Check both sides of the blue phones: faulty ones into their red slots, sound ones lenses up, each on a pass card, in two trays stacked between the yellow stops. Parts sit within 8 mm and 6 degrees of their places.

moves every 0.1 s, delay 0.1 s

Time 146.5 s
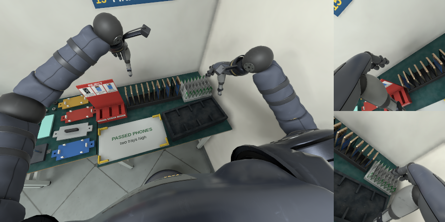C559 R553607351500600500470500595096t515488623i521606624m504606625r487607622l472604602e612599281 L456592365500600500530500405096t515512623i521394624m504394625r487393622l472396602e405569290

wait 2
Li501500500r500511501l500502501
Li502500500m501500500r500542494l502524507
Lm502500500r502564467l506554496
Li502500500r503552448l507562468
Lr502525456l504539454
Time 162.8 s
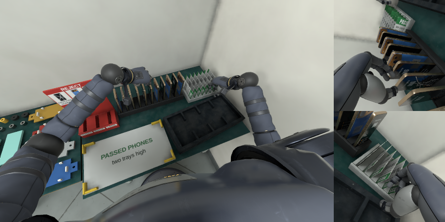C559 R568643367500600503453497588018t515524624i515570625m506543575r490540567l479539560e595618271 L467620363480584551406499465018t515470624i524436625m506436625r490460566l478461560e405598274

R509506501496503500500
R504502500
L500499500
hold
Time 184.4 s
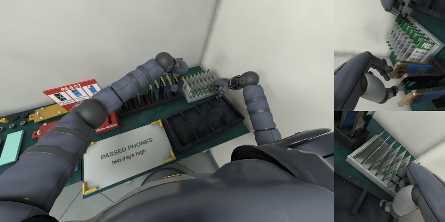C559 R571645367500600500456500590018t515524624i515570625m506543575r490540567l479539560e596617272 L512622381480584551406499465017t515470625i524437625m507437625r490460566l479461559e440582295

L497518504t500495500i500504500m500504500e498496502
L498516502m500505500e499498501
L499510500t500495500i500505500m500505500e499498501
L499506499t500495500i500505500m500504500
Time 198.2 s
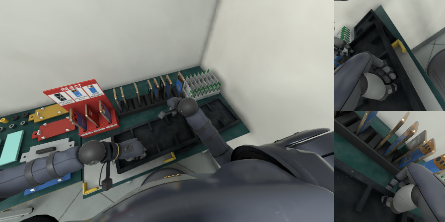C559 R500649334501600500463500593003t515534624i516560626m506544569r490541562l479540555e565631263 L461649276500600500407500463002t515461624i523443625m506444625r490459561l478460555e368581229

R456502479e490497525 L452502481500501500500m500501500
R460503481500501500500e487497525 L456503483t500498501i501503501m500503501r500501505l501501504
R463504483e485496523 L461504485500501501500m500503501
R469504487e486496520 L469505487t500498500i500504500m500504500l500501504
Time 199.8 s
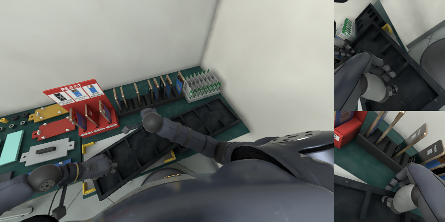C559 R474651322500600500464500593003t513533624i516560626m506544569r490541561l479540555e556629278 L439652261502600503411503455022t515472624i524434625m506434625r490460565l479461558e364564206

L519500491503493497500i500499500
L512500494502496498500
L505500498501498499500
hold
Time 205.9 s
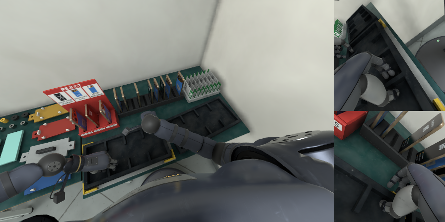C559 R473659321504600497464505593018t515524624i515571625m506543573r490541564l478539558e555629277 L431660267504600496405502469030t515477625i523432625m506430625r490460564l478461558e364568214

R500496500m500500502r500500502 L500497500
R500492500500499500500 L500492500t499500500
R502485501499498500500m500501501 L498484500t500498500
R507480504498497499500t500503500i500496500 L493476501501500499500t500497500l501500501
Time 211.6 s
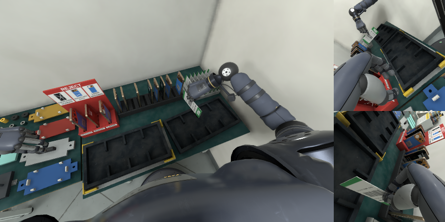C559 R527634342490596525406499465000t515539624i517550625m506545563r489543556l478542551e606603286 L381616277516599506403517481027t515474625i523432625m506432625r490460566l479461560e364552200

R454501453502500495500
R454501453502500495500
R454500454502500495500
R455501456502500496500e460526502
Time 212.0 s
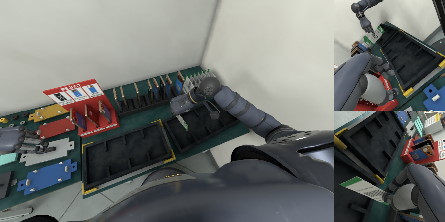C559 R508635322497596527407507464000t515539624i517550625m506545563r489543556l478542551e595611288 L381616277516599506403517481027t515474625i523432625m506432625r490460566l479461560e364552200

R458503459502500496500e458525499
R466504465501500497500t503514495i501494497r500501499e463520497
R474504473500500498500
R483504483500500499500
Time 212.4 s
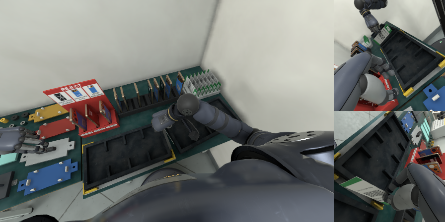C559 R492636305503595530407513465000t515539624i517550625m506545563r490543556l478542551e580620287 L381617277516599506403517481027t515474625i523432625m506432625r490460566l479461560e364552200

R491503491
hold
R500500499
hold
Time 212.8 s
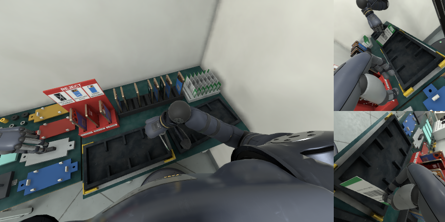C559 R488637302503595530407514465000t515539624i517550625m506545563r490543556l478542551e577621286 L381616277516599506403517481027t515474625i523432625m506432625r490460566l479461560e364552200

R500500500
hold
R500502500500503500500
R500505500499506500500
R500509501498510500500
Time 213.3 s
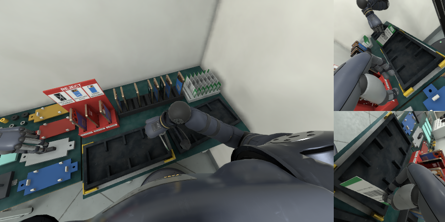C559 R488638302504596529406514469000t515539624i517550625m506545563r490543556l478542551e577622285 L381616277516599506403517481027t515474625i523432625m506432625r490460566l479461560e364552200

R500512502499513500500
R502515502499511500500
R503516502499506501500
R503513502
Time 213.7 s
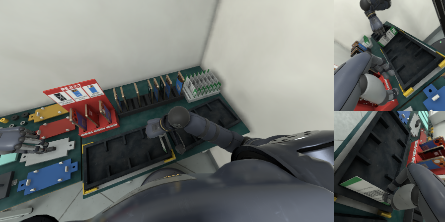C559 R489644303508596526402513482000t515539624i517550625m506545563r490543556l478542551e579623280 L381617277516599506403517481027t515474625i523432625m506432625r490460566l479461560e364552200

R503509501500501500500t503511497i501496499
Rt501504499i500499500
R499501500t500499500i500501500
R495503498t500497500i500501500
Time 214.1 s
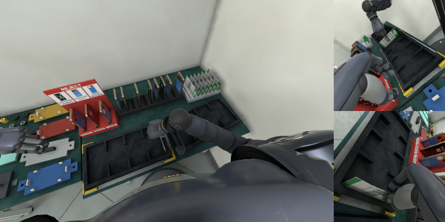C559 R489646303508596526402513483000t515540624i517551626m506545563r490543556l478542551e580623279 L381616277516599506403517481027t515474625i523432625m506432625r490460566l479461560e364552200

R490506497t500496500i499502501
R487508495t500496500i499505502
R485507494t501489499i498517500m500499505r500498504l500498504
R482503493t501492500i499512500m500498507r500499503l500499503
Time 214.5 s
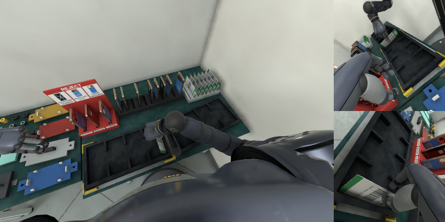C559 R484649301508596526402513483002t514533624i516556627m506544564r490543556l478541551e575625278 L381616277516599506403517481027t515474625i523432625m506432625r490460566l479461560e364552200

R481499493t500497500i499508499m500499508r500498507l501498506
R488498495t500502500r500499504l501499504
Ri500499500m500501503r500500504l500500503
R500500500m500500502r500500502l500500502
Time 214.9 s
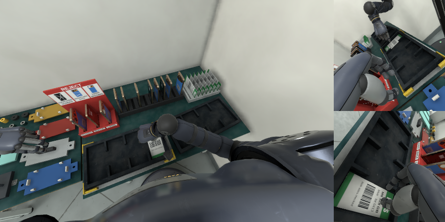C559 R479649299509596526402513483009t515530624i515564626m506543572r490541562l479539557e570627278 L381617277516599506403517481027t515474625i523432625m506432625r490460566l479461560e364552200

Rm500500502r500500502
Rm500500502
R501497501r500500502l501500501
R504494504t500502500i500498499r500499502l501500501
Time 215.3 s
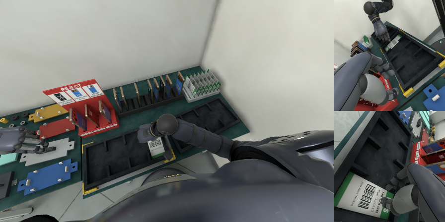C559 R479648299508596526402513483007t515531624i516563626m506543574r490541565l478539559e570627278 L381616277516599506403517481027t515474625i523432625m506432625r490460566l479461560e364552200

R513490514498499500500t500503499i500494498m500500499r500499501
R524488525495498500500t500502500i500498500m499500500e516491514
R535489536493498500500t500502500i500497500m500500499e524486518
R541491543492497500500t501505499i501495499m500500498r500500498l500500498e529481520
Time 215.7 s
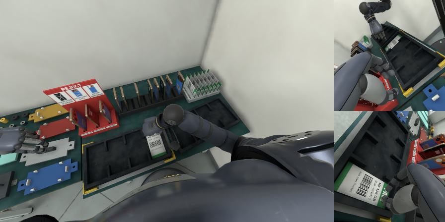C559 R488644308508598520403512480003t515533624i516560625m506543574r490540566l479539559e576623283 L381616277516599506403517481027t515474625i523432625m506432625r490460566l479461560e364552200

R544492547492497500500t500500501i500501500m500500501r500500501l500500501e530478520
R544493547493497500500m500500501r500500501l500500501e528478517
R544493547495497501500r500500501e525479514
R545493547496498502500t500499500e522480512
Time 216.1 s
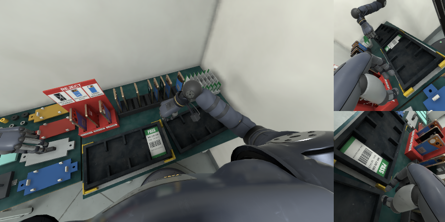C559 R507641328506599511404509475003t515533625i516560625m506543574r490540566l479539560e588614291 L381616277516599506403517481027t515474625i523432625m506432625r490460566l479461560e364552200

R547493548497498503500e520481511
R548493548499497503500e517481511
R547493548502497503500e513482510
R545494546503497504500e509485510
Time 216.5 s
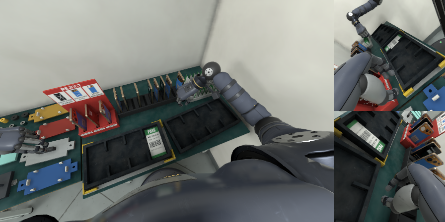C559 R527638349501600509404504471004t515533624i516560625m506543574r490540566l479539560e596606295 L380616277516599506403517481027t515474625i523432625m506432625r490460566l479461560e364552200

R540496546505497505500
R533498548506497505500
R521502551507497505500
R509507553507497505500
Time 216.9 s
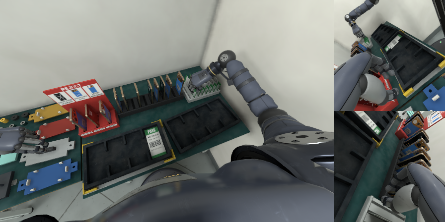C559 R540637370492598517406498467004t515533624i516560625m506543574r490540566l479539560e594601303 L380616277516599506403517481027t515474625i523432625m506432625r490460566l479461560e364552200

R500510552506498503500
R496510549504499502500
R495507535503499501500
R496504519
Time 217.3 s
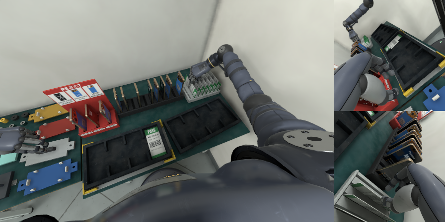C559 R540641390487597522407496464004t515533624i516560625m506543574r490540566l479539560e581595315 L381616277516599506403517481027t515474625i523432625m506432625r490460566l479461560e364552200

R498502507
hold
hold
hold
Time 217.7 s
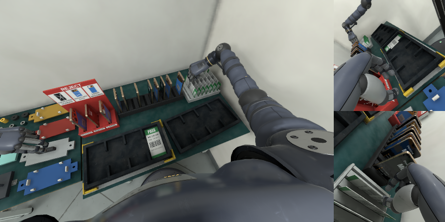C559 R539641392487597523407496464004t515533624i516560625m506543574r490540566l479539560e579595317 L380616277516599506403517481027t515474625i523432625m506432625r490460566l479461560e364552200

R499504501
R499509502
R498515502
R498518502t500505500i500497500
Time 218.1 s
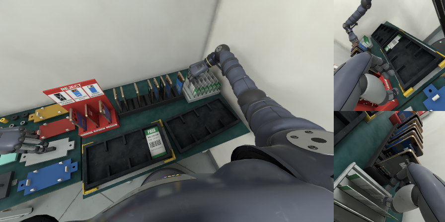C559 R539645393488597523407497464004t515533624i516560625m506543574r490540566l479539560e578595317 L381616277516599506403517481027t515474625i523432625m506432625r490460566l479461560e364552200

R499515501i500496500
R500510501t500505500
R500505500t500505500i501496500
Rt500505500i501496500
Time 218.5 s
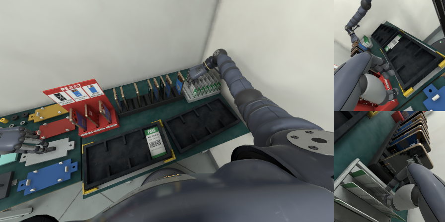C559 R538650393488597523407497464000t515539625i516556625m506543574r490540566l479539560e576595318 L381616277516599506403517481027t515474625i523432625m506432625r490460566l479461560e364552200

Rt500505500i501496500
Rt500502500i500496500
Rt500505498i500496498r500500499l500500499
Rt500509496i501492496m500500497r500500497l500500497
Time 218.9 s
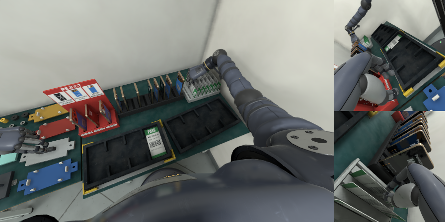C559 R538649393488597523407497464000t515541625i516553626m506543574r490540566l478539560e576595318 L381616277516599506403517481027t515474625i523432625m506432625r490460566l479461560e364552200

R500500500t501512495i502490495l501500497
R500497500m500500497r500500497
R499492500m500500497r500500497l501501498
R499484499m500500497l501501498
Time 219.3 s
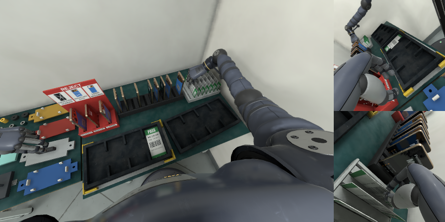C559 R538649393488597523407497464000t515543624i517554625m506544571r490540563l479539557e576595318 L381616277516599506403517481027t515474625i523432625m506432625r490460566l479461560e364552200

R498477496m500500497r500500497l500500498
R500475487m500500497r500500497l500500498
R502476475
R504483458m500500497r500501497l500501498
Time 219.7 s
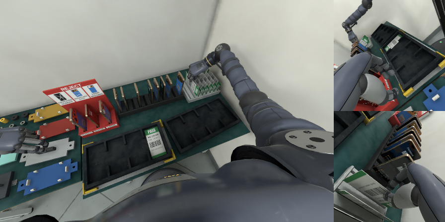C559 R538638387488596523407497464000t515543624i517554625m506544567r490540559l479540554e583597313 L381616277516599506403517481027t515474625i523432625m506432625r490460566l479461560e364552200

R505489446
R504494441500500500500m500500497l500501498
R500496441500500499500
R488498445m500501498r500501499l500501499
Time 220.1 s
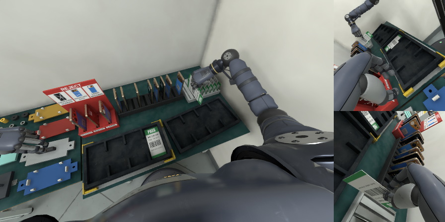C559 R539635364489596524406498465000t515543624i517554625m506544564r490541557l478541552e599603296 L380616277516599506403517481027t515474625i523432625m506432625r490460566l479461560e364552200

R474500448500500498500
R462501453500500498500
R454501457500500498500r499501499
R452501460500500498500
